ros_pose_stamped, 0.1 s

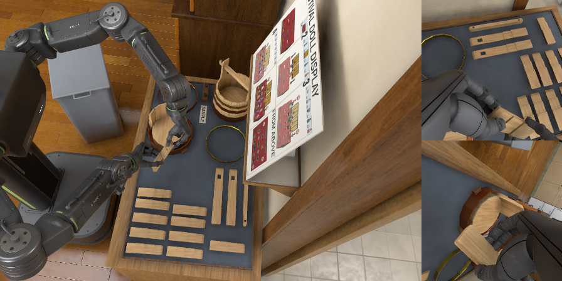R 523 -53 170, 83 22 -51, -44 82 -36, 27, tips 13 20 104, 20 59 105, 5 60 105, -8 36 47, -18 35 43. L 564 -15 209, -48 -55 -68, -77 -11 63, 4, tips 13 -28 105, 20 -45 106, 5 -45 105, -8 -34 55, -18 -33 50. Base. Camera 669 -495 1183, 2 46 -89, 99 8 6
right_pose: {position: {x: 0.5232, y: -0.0534, z: 0.1704}, orientation: {x: -0.296, y: 0.818, z: -0.044, w: 0.491}}
right_gripper: {position: 0.0267}
right_thumb: {thumb_x: 0.0131, thumb_y: 0.0201, thumb_z: 0.1045}
right_index: {index_x: 0.0198, index_y: 0.0593, index_z: 0.1053}
right_middle: {middle_x: 0.0053, middle_y: 0.0596, middle_z: 0.1053}
right_ring: {ring_x: -0.0084, ring_y: 0.0357, ring_z: 0.0472}
right_little: {little_x: -0.0183, little_y: 0.0349, little_z: 0.0426}
left_pose: {position: {x: 0.5637, y: -0.0150, z: 0.2092}, orientation: {x: 0.745, y: -0.535, z: -0.037, w: 0.396}}
left_gripper: {position: 0.0045}
left_thumb: {thumb_x: 0.0127, thumb_y: -0.0279, thumb_z: 0.1046}
left_index: {index_x: 0.0201, index_y: -0.0447, index_z: 0.1059}
left_middle: {middle_x: 0.0053, middle_y: -0.0452, middle_z: 0.1053}
left_ring: {ring_x: -0.0084, ring_y: -0.0335, ring_z: 0.0551}
left_little: {little_x: -0.0180, little_y: -0.0325, little_z: 0.0498}
base: {forward: 0.0000, left: 0.0000, turn_left: 0.000}

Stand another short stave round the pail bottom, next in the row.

right_pose: {position: {x: 0.5233, y: -0.0532, z: 0.1705}, orientation: {x: -0.296, y: 0.818, z: -0.044, w: 0.491}}
right_gripper: {position: 0.0282}
right_thumb: {thumb_x: 0.0131, thumb_y: 0.0190, thumb_z: 0.1045}
right_index: {index_x: 0.0199, index_y: 0.0603, index_z: 0.1053}
right_middle: {middle_x: 0.0052, middle_y: 0.0606, middle_z: 0.1053}
right_ring: {ring_x: -0.0084, ring_y: 0.0359, ring_z: 0.0470}
right_little: {little_x: -0.0181, little_y: 0.0349, little_z: 0.0426}
left_pose: {position: {x: 0.5634, y: -0.0152, z: 0.2090}, orientation: {x: 0.745, y: -0.535, z: -0.037, w: 0.396}}
left_gripper: {position: 0.0000}
left_thumb: {thumb_x: 0.0137, thumb_y: -0.0414, thumb_z: 0.0998}
left_index: {index_x: 0.0193, index_y: -0.0405, index_z: 0.1037}
left_middle: {middle_x: 0.0047, middle_y: -0.0426, middle_z: 0.1032}
left_ring: {ring_x: -0.0084, ring_y: -0.0335, ring_z: 0.0521}
left_little: {little_x: -0.0175, little_y: -0.0330, little_z: 0.0483}
base: {forward: -0.0001, left: 0.0000, turn_left: 0.000}
